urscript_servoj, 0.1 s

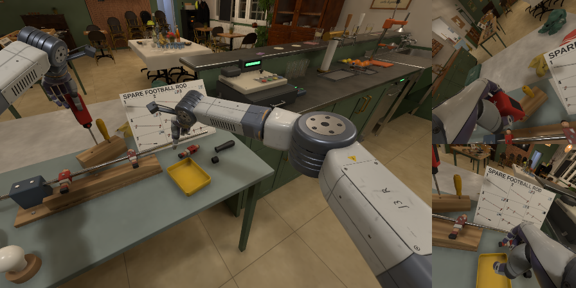R joints 93 -5 -97 54 77 -50 56, 675 179 184, -6 26 -96, 96 27 1, 30, tips 15 16 124, 15 77 125, 7 44 74, -10 41 66, -21 39 59. L joints 99 46 -79 52 56 -84 51, 704 511 310, 0 -1 -100, -67 -75 1, 36, tips 15 -22 124, 21 -72 126, 5 -73 125, -12 -65 122, -27 -67 109. Torso joints 721. Base. Head 2 38. Camera 137 4 595, 79 3 -62, 4 -100 0
servoj([1.6265, -0.0833, -1.6959, 0.9504, 1.3390, -0.8665, 0.9850]) # right
rq_move(177) # right
set_thumb([0.015, 0.016, 0.124]) # right
set_index([0.015, 0.077, 0.125]) # right
set_middle([0.007, 0.044, 0.074]) # right
set_ring([-0.010, 0.041, 0.066]) # right
set_little([-0.021, 0.039, 0.059]) # right
servoj([1.7225, 0.8067, -1.3789, 0.9146, 0.9688, -1.4683, 0.8967]) # left
rq_move(161) # left
set_thumb([0.015, -0.022, 0.124]) # left
set_index([0.021, -0.072, 0.126]) # left
set_middle([0.005, -0.073, 0.125]) # left
set_ring([-0.012, -0.065, 0.122]) # left
set_little([-0.027, -0.067, 0.109]) # left
set_torso([0.721])
set_base([0.000, 0.000, 0.0000])
set_head([0.0353, 0.6647])

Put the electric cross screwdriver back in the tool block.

servoj([1.6007, -0.0787, -1.6420, 0.9324, 1.3501, -0.8820, 0.7455]) # right
rq_move(176) # right
set_little([-0.021, 0.039, 0.060]) # right
servoj([1.7249, 0.7480, -1.3953, 0.7439, 0.9317, -1.4494, 0.9251]) # left
rq_move(200) # left
set_thumb([0.019, -0.061, 0.108]) # left
set_index([0.020, -0.045, 0.117]) # left
set_middle([0.005, -0.057, 0.120]) # left
set_little([-0.027, -0.068, 0.109]) # left
set_torso([0.719])
set_base([0.000, 0.000, 0.0002])
